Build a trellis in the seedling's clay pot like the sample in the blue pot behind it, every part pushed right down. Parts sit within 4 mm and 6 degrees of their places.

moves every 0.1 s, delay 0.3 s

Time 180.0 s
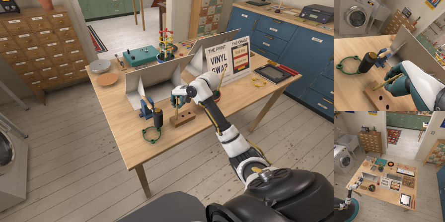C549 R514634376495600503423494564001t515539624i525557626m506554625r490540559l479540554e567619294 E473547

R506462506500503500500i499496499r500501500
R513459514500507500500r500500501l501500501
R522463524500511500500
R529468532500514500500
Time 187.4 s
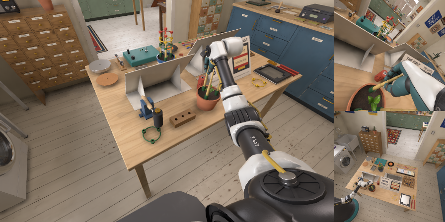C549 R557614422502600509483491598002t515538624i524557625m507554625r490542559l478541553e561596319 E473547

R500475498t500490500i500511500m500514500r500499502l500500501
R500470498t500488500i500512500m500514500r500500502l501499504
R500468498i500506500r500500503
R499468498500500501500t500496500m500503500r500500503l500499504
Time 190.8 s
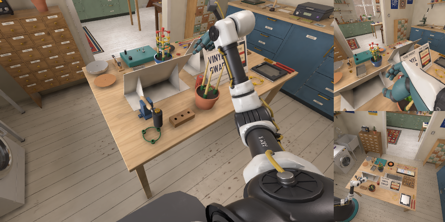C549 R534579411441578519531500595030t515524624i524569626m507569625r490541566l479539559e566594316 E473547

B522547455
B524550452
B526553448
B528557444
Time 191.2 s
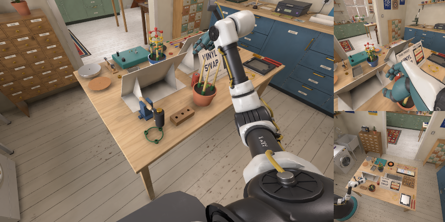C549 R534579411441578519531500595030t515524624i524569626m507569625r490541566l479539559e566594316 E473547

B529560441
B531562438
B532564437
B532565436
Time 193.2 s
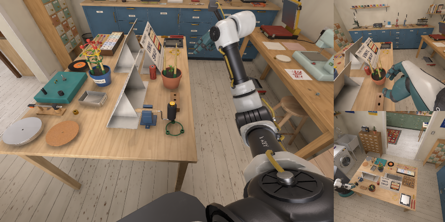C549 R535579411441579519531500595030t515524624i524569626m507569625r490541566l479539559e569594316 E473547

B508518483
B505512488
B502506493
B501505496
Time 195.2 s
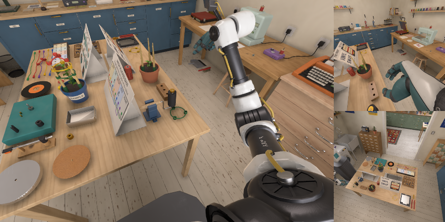C549 R534579411441578519531500595030t515524624i524569626m507569625r490541566l479539559e567594315 E473547

B509547461
B507539467
B506531474
B504521482
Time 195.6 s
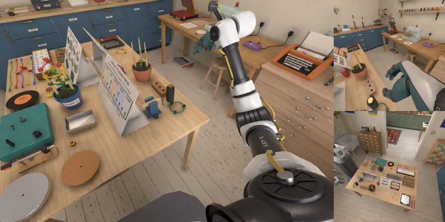C549 R535579411441578519531500595030t515524624i524569626m507569625r490541566l479539559e569594316 E473547

B502511490
hold
hold
hold
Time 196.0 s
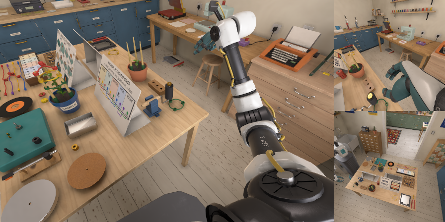C549 R535579412441579519531500595030t515524624i524569626m507569625r490541566l479539559e571594317 E473547

hold
hold
hold
hold
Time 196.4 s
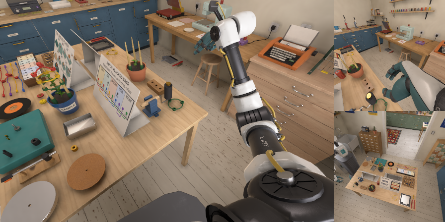C549 R535580411441578519531500595030t515524624i524569626m507569625r490541566l479539559e568594317 E473547

hold
hold
hold
hold
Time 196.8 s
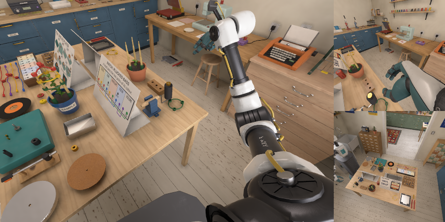C549 R534579411441578519531500595030t515524624i524569626m507569625r490541566l479539559e569594317 E473547

Rt500499500i500501500
Rt500492502i499510502m499492495
Rt500480502i497523502m498481480
Rt500471500i493529499m499476462
Rt500473497i493524496m501485460
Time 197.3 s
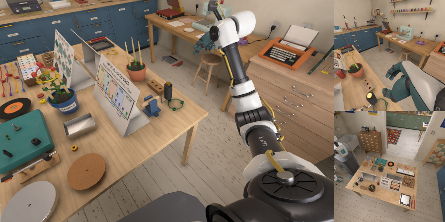C549 R534579411441579519531500595031t515524624i524570626m506569625r490541566l479539559e569594317 E473547

Ri495513496m501496474
Rm501500489
Rt500497499m500500496
hold
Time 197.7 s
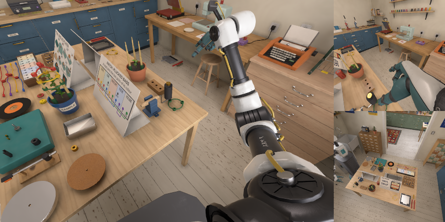C549 R534579411441578519531500595066t515492624i517603625m506544581r490541566l479539559e569594317 E473547

R499502498500501500500t500510501i499490500
R498510498500503500500t500516501i499488500
R497522498500505500500t500514501i500489500
R496535499500508500500t500512500i500489500
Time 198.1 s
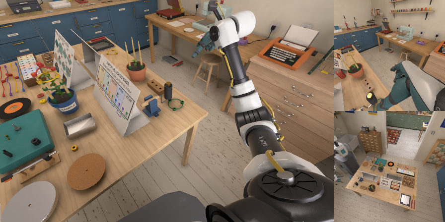C549 R534580411441578519532500595066t515491624i515600625m506544575r490541566l479539559e569594317 E473547

R495546499501511500500t500513500i500487500
R494553499501513500500t500513500i500488500
R493558498501514500500t500511500
R493559498500514501500t500507500i500495500
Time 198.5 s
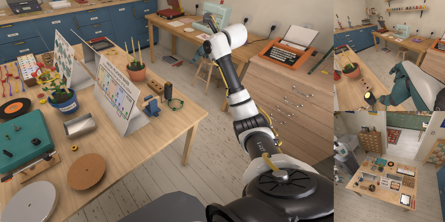C549 R533593411444578526541500591038t515509625i515582625m506544575r490541566l479539559e568602312 E473547

R494559498500514501500t500502500i500496500
R494557499500514500500t500498500i500499500
R494558499501514500500t500503499i500495499m500500499r500500499
R494557500501512500500t500502500i500498500m501500500r499500500
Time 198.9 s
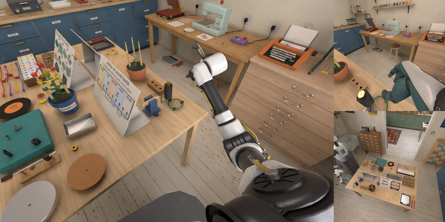C549 R531617412449578536558500581024t515520625i515574625m506544575r490541566l479539559e560615303 E473547

R494554500500509500500t500504500i500496500m500500499
R495545501500505500500t500500501i500501500m500500501r500500501
R496535502i500501500
R497525502t500499500
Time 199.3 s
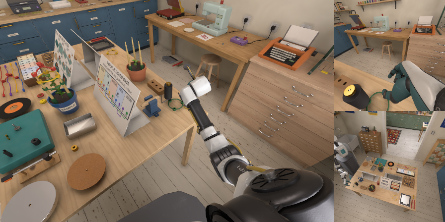C549 R530640413455578544570500571021t515522624i515571625m506544574r490540566l479539559e550623296 E473547

R498515501
R499506499
hold
hold
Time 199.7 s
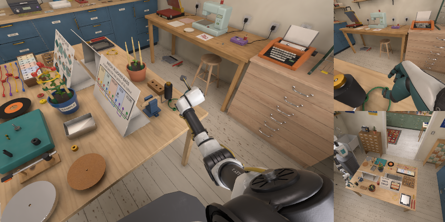C549 R528652414456578545572501570022t515521625i515572625m506543575r490540566l479539559e546624295 E473547

hold
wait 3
R498507501t500504500i500498500m500500499
R497517502501501499500t500508499i500494499m500500497r500500497l500500498
R496523502t500503500i500498500m500500499r500500499l500499500
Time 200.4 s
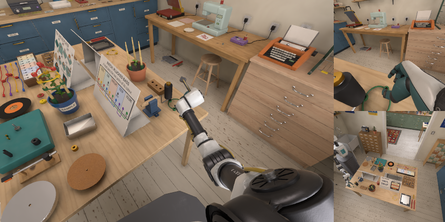C549 R528653414456578545572500570022t515521625i515572625m506543575r490541566l479539559e546624295 E473547

R497523501t500498500m500500501r500500501l500500501
R498520501500500500500
R498515500t500498500r500500501
R498507500
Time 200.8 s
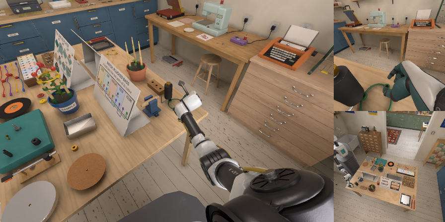C549 R527661415457578546572499569016t515525624i515570625m506543573r490540565l479539559e542624295 E473547

R499502499
hold
hold
hold
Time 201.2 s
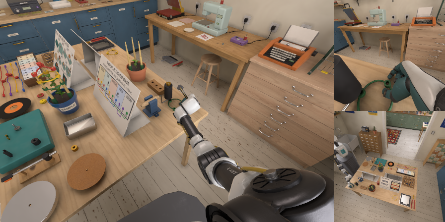C549 R527666415457578546572500569018t515524624i515570625m506543574r490540566l479539560e541624296 E473547

hold
R500499499
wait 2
Rt499505500i499496500
hold
Rt499505500i500495500
Rt499505500i500495500
Rt499505500i500495500
Rt499505500i501495500
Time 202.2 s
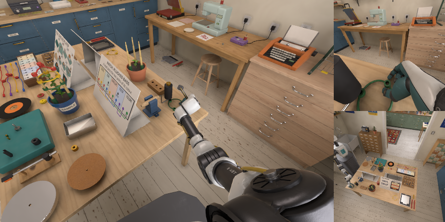C549 R527666416457578546572500569014t516527625i515567625m506543574r490540566l479539560e541624296 E473547

Rt499502499i500498499
Rt499506498i501494498m500500499r500500499l500500499
Rt499510497i501491497m500500497r500500497l501500497
Rt499509498i501492498
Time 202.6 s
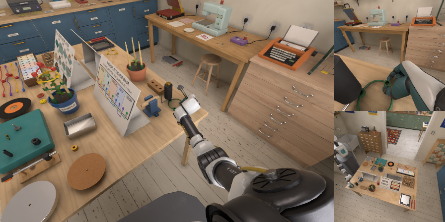C549 R527666416457578546572500569009t516529625i515563625m506544574r490540566l479539560e541624296 E473547

Rm500500497r500500497l501500497
Rm500500497r500500497
Rm500500497r500500497l500500498
Rm500500497r500500497l500500498
R503497499
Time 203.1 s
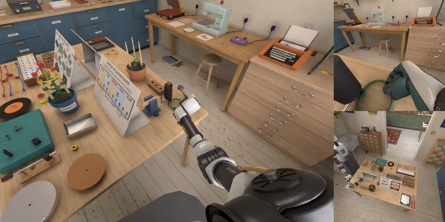C549 R527666416457578546572500569008t516530625i515562625m506544570r490540562l479539556e541624296 E473547

R508493498m500500497r500501497l500501498
R516492497t500508498i501493498m500500497l500501498
R524493496t501505499i501496499
R527494495t501504499m500501500r499501500l500501500
